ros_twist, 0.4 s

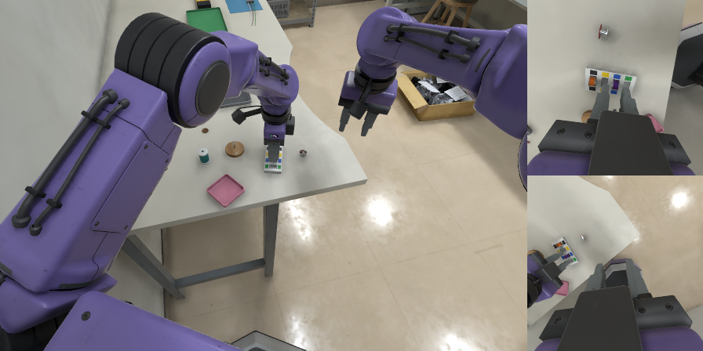R 612 -18 190, 9 1 -100, 4 -100 -1, 37. L 600 160 53, 0 0 -100, -97 -25 0, 22. Camera 119 24 631, 55 19 -81, 33 -95 0

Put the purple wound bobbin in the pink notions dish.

right_twist: {linear: {x: 0.000, y: 0.000, z: 0.000}, angular: {x: 0.00, y: 0.00, z: 0.00}}
right_gripper: {position: 0.037}
left_twist: {linear: {x: -0.002, y: -0.001, z: -0.030}, angular: {x: 0.00, y: 0.00, z: 0.00}}
left_gripper: {position: 0.022}
